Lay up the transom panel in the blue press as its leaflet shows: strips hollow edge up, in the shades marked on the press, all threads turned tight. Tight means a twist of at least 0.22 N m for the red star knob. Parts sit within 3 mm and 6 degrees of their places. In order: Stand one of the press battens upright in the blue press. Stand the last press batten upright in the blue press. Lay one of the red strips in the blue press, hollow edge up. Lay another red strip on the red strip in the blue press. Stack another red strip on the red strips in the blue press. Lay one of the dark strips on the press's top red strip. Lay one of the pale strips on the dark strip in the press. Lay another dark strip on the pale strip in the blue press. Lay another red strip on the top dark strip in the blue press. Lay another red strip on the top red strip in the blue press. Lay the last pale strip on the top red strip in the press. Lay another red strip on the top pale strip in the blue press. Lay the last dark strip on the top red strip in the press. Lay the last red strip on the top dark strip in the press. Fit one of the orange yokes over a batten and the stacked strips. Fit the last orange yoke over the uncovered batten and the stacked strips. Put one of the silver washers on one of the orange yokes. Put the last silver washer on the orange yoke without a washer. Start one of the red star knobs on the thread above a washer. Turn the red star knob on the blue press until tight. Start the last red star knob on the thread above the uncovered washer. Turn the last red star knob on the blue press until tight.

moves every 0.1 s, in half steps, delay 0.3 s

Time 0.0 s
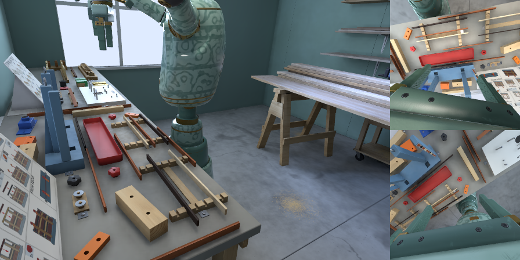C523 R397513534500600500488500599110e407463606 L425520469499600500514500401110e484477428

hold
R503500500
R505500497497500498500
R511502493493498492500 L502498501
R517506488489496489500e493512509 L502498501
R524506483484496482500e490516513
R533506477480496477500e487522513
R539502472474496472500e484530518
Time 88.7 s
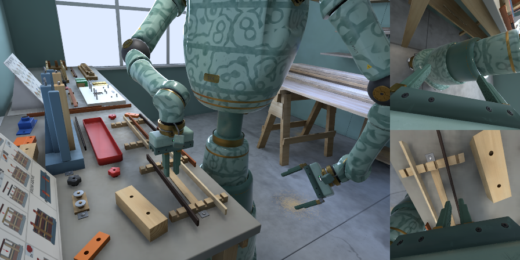C523 R487599395500600501413500451018e454523455 L590632425425562523477443579110e620529394

R500524500
R499514502
R500506500
hold
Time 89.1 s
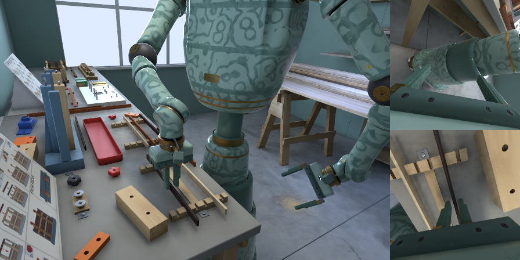C523 R487608395500600501413500451018e459525455 L590632425425562523477443579110e620529394

hold
hold
R500498500500500500482
hold
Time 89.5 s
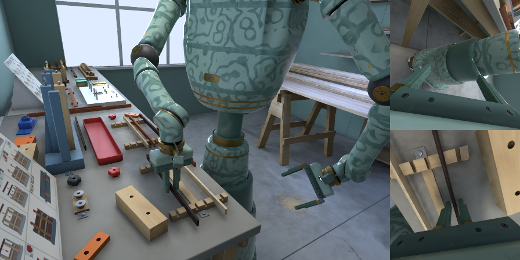C523 R487611395500600501413500451018e460526455 L590632425425562523477443579110e620529394

hold
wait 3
R499494502
R499486502
R499468502
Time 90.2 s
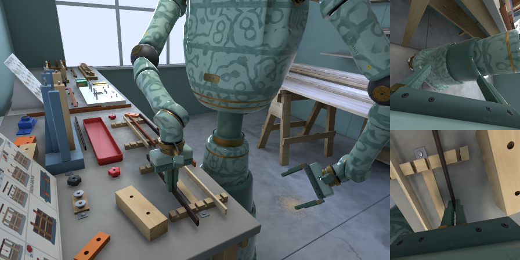C523 R487610395500600501413500451005e460526455 L590632425425562523477443579110e620529394

R498452503
R488442509
R475440519
R454438533
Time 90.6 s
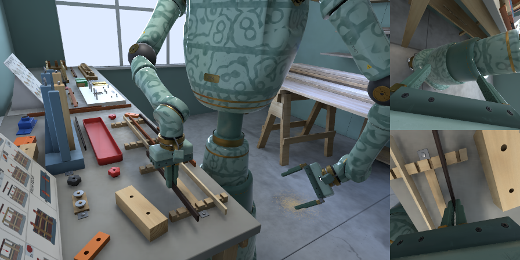C523 R487606395499600500413500451005e458525455 L590632425425562523477443579110e620529394

R436442546
R424444555
R422446558
R422444558
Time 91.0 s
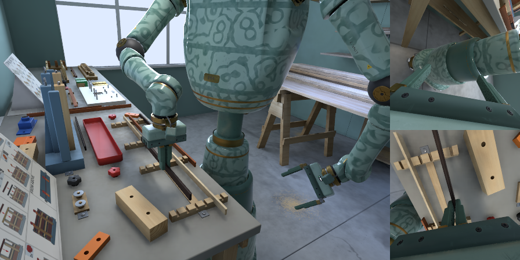C523 R480593400499600500413499451005e447522460 L590632425425562523477443579110e620529394

R423446556
R421444555
R420446557
R420444560
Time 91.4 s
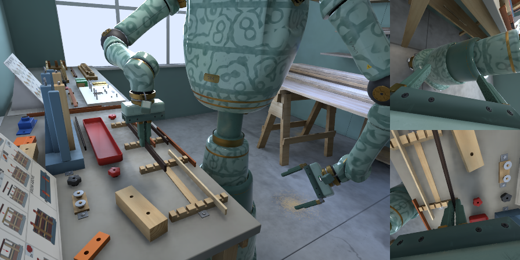C523 R464581412500600500413500451005e431516472 L590632425425562523477443579110e620529394

R422446558
R420444557
R422444558
R420444557
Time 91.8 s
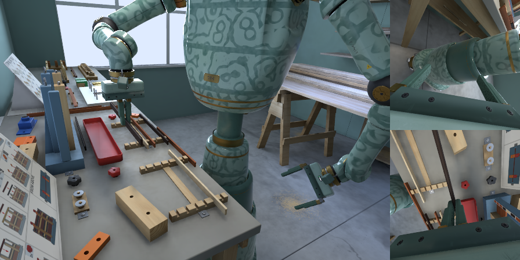C523 R448569423500600500413500451005e420507487 L590632425425562523477443579110e620529394

R418444555
R417448554
R415450550
R411452549
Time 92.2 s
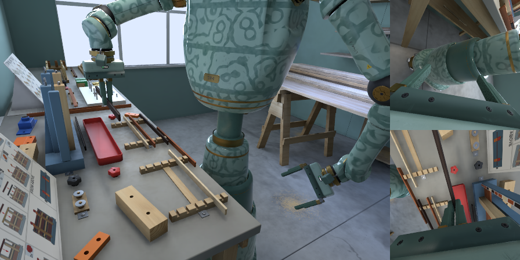C523 R431558435500600500413500451005e414496502 L590632425425562523477443579110e620529394

R410454547
R410452547502500501500
R411454545
R410456541
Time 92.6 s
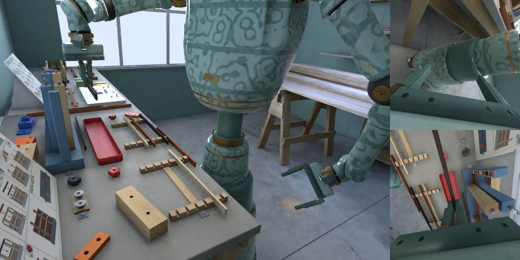C523 R413547446500600501413501451005e412487516 L590632425425562523477443579110e620529394

R408464537
R412480525500500500500
R420500514498500499500
R448520502496500499500
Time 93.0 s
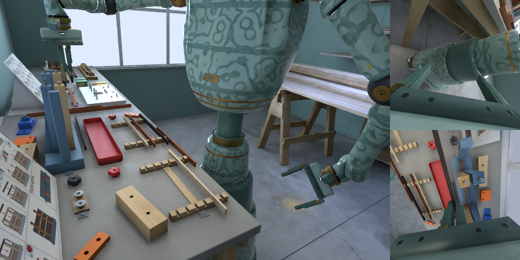C523 R394538454501600501413501451005e413481523 L590632425425562523477443579110e620529394

R472534496494500501500
R492534497496500499500
R498528499496500499500
R500522503
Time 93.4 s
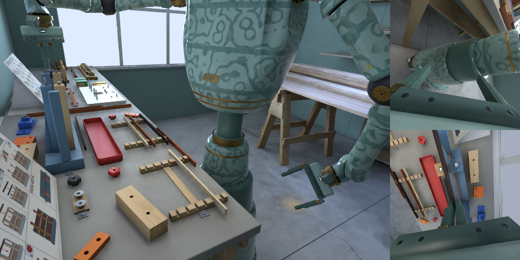C523 R380539457502600499413501451005e412481522 L590632425425562523477443579110e620529394

R498516506
R498514506503500502500
R498512506
R496512505504500501500
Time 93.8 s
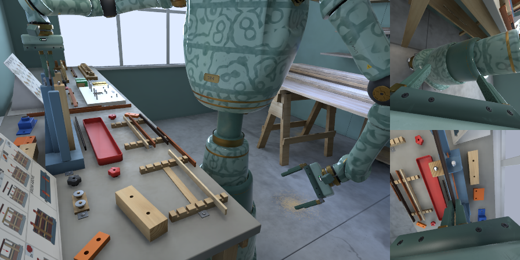C523 R379545457503600497413501451005e413483522 L590632425425562523477443579110e620529394

R496512505504500501500
R496510505503500502500
R495510506
R495510506
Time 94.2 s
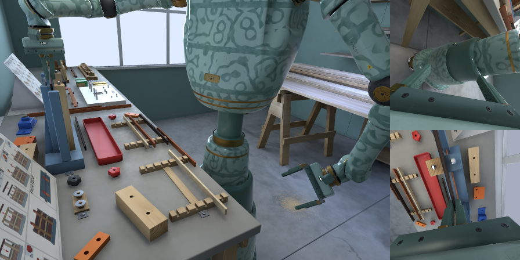C523 R379547457501600500413501451005e413484521 L590632425425562523477443579110e621529394

hold
hold
hold
R495502503
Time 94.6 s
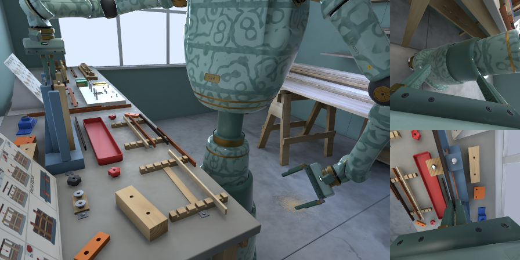C523 R379547457500600500413501451005e413484521 L590632425425562523477443579110e621529394

R496502502500500500500
R497506500
R498516499
R500546497
R501574498
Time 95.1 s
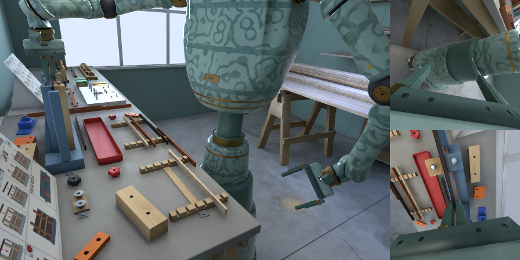C523 R379548457500600501413501451005e413485520 L590632425425562523477443579110e620529394

R500590500
R500594500
R500596500
R500594500
